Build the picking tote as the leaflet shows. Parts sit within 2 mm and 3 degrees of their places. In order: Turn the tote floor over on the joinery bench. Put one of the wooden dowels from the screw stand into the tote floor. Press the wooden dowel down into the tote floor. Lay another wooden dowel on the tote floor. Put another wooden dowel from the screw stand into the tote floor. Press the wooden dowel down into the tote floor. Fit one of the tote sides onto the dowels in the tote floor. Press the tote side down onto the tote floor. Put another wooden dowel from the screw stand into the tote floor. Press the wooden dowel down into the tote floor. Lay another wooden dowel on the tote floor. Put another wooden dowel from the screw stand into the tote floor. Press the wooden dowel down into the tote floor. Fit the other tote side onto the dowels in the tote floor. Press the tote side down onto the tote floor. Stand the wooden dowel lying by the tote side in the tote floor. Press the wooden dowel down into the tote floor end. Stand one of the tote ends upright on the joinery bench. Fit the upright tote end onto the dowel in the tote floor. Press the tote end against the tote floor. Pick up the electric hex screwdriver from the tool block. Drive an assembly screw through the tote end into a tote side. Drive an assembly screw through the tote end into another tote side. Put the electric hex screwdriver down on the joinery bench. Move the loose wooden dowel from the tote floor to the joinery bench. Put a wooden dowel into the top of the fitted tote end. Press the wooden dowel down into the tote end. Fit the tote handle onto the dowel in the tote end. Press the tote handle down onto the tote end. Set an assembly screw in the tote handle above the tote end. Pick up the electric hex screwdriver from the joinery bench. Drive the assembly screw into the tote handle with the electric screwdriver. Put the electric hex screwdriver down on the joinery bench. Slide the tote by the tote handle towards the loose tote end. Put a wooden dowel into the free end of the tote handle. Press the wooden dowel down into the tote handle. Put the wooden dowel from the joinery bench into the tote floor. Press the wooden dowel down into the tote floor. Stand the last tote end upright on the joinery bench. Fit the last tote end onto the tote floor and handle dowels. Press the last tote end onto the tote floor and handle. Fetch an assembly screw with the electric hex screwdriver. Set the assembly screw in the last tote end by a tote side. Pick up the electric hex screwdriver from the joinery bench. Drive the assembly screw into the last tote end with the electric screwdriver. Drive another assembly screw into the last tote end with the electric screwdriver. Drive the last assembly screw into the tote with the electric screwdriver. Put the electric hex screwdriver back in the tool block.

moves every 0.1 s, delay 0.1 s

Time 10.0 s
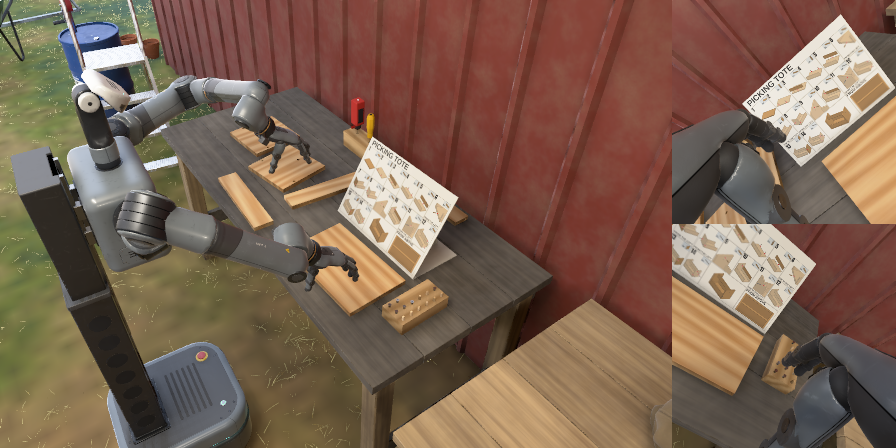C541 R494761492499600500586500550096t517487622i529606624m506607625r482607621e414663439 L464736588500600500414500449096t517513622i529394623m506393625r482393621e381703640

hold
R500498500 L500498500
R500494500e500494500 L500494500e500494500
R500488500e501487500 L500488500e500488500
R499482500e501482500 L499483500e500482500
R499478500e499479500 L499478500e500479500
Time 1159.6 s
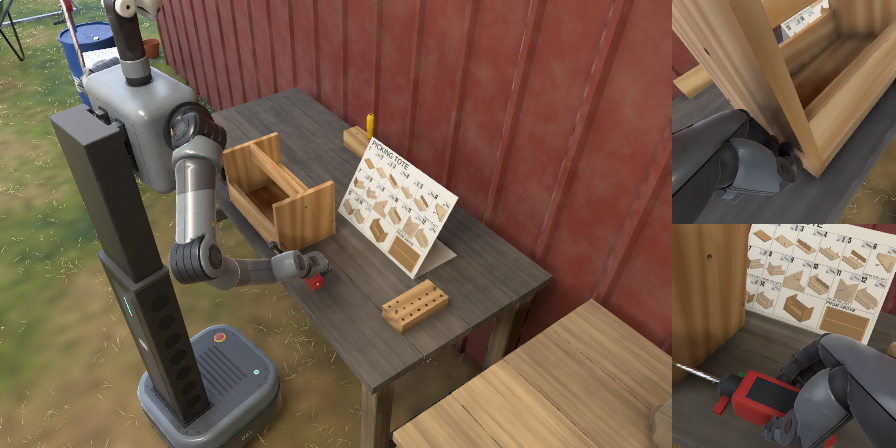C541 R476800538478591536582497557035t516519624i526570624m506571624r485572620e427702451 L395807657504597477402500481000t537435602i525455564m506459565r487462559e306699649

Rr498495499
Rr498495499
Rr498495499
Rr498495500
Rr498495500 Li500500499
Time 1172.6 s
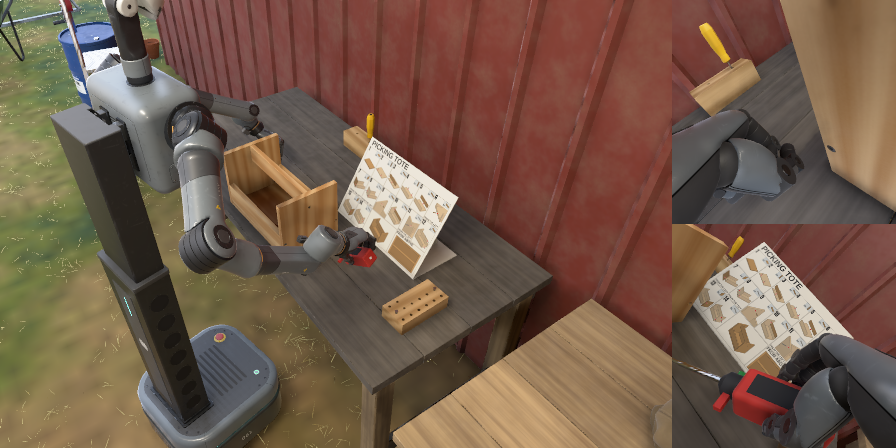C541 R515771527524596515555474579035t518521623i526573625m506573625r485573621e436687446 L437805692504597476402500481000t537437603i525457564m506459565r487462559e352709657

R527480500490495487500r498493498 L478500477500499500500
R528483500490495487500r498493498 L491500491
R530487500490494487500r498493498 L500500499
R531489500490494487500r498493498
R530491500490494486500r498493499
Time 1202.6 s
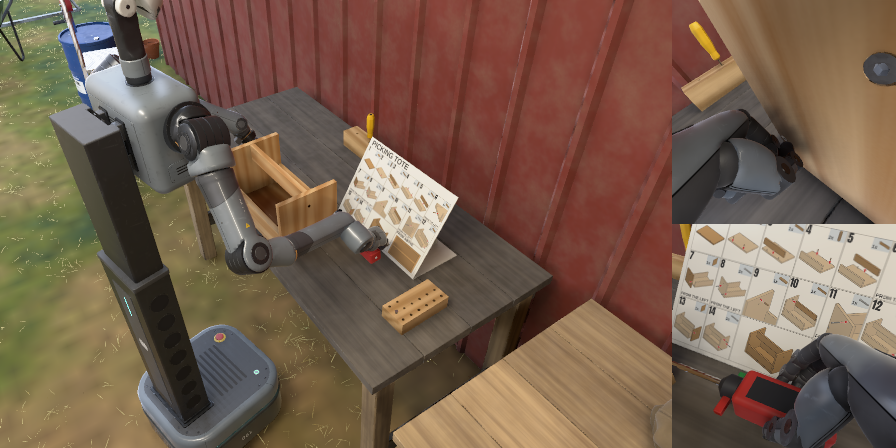C541 R521801566476590537581497558035t516519624i526571624m506571624r485572620e447729482 L431807682504597476402499479000t537435602i525455564m506459565r487462559e341708657

Rr497495499
R495500506t512554472r498495499
Rr498495499
Rr497495499
Rr497495499
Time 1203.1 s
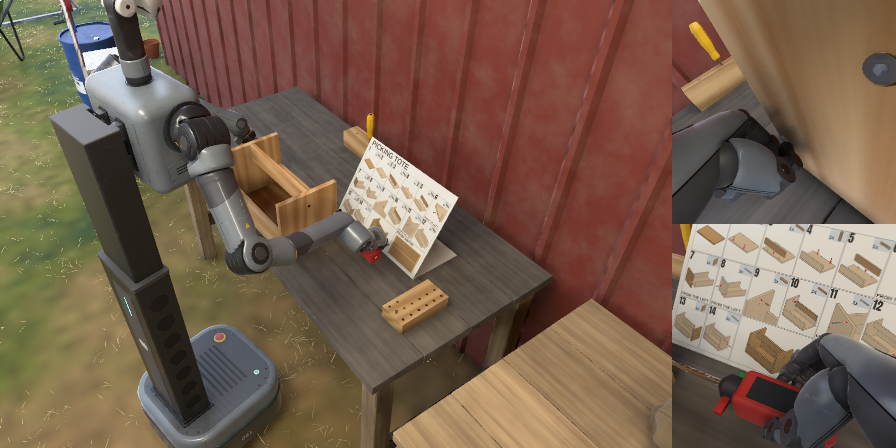C541 R521801567476590537581497559035t517519624i526570624m506571624r485572620e447729482 L431807682504597476402499479000t537435602i525455564m506459565r487462559e341708657

Rr497495500
Rr497495500
Rr497495500
R495500505r498495499
Rr498495499
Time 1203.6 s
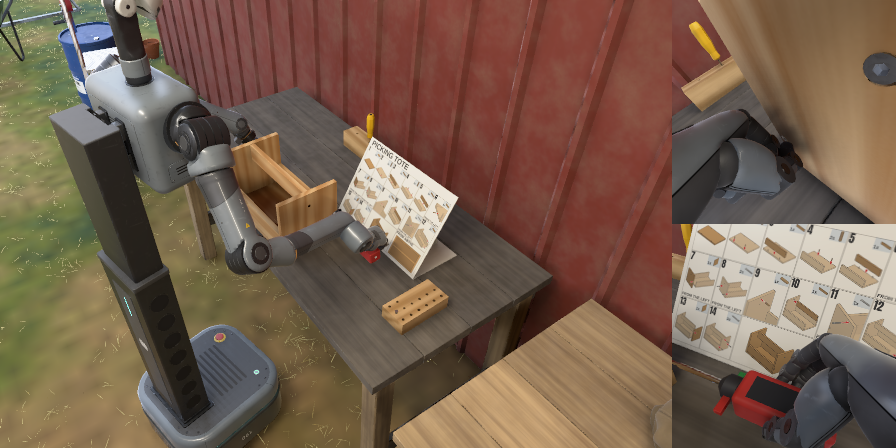C541 R521801567476590537581497559035t517519624i526571624m506571624r485572620e447729482 L431807682504597476402499479000t537435602i525455564m506459565r487462559e341708657

Rr498495499
R495499505r497495499
Rr497495499
R495500506r497496500
Rr497496500
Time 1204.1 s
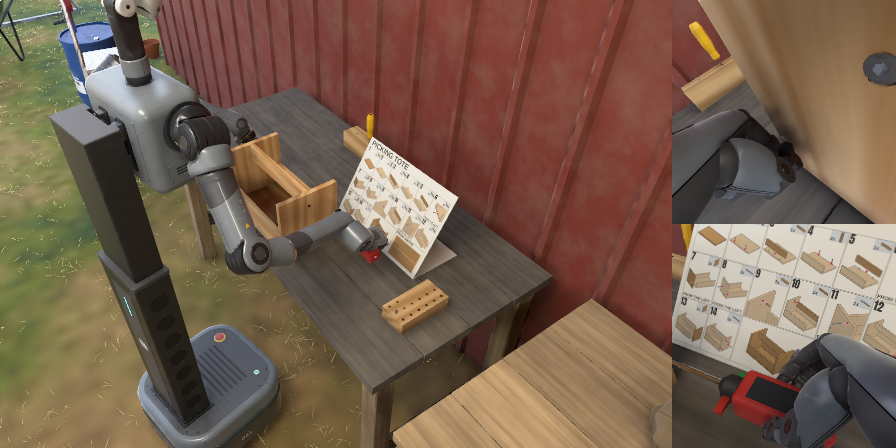C541 R521801567476590537581497559035t517519624i526570624m506571624r485572620e447729482 L431807682504597476402499479000t537435602i525455564m506459565r487462559e341708657

Rr497495500
Rr497495499
Rr498495499
Rr498495499
Rr497496499
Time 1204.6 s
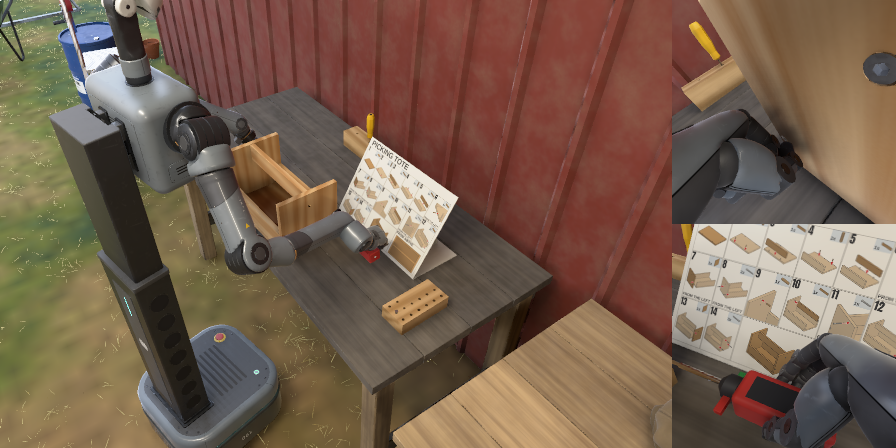C541 R521801567476590537581497559035t517519624i526570624m506571624r485572620e447729482 L431807682504597476402499479000t537435602i525455564m506459565r487462559e341708657

Rr497495500
Rr497495500
R495500505r497495500
Rr498495499
Rr498495499 Lt501495495
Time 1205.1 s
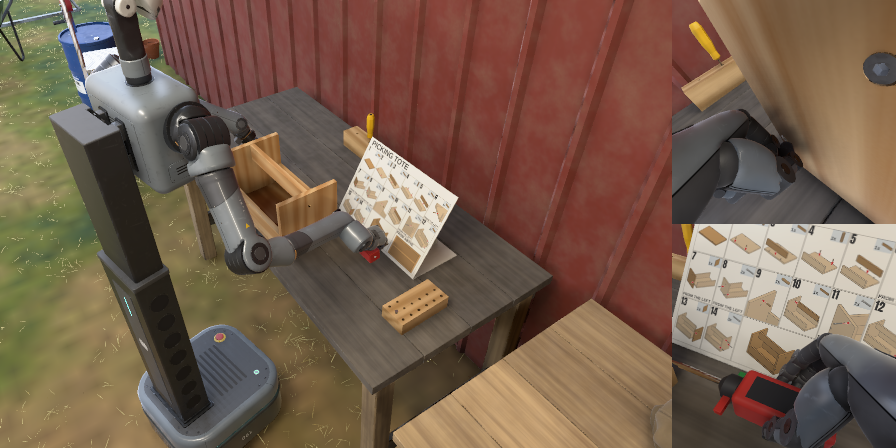C541 R521801567476590537581497559035t517519624i526570624m506571624r485572620e447729482 L431807682504597476402499479000t537435602i525455564m506459565r487462559e341708657

Rr498495499
R495500505r498495499
Rm500485496r497495499 Lt501495496
Rr497496500
Rr497496500
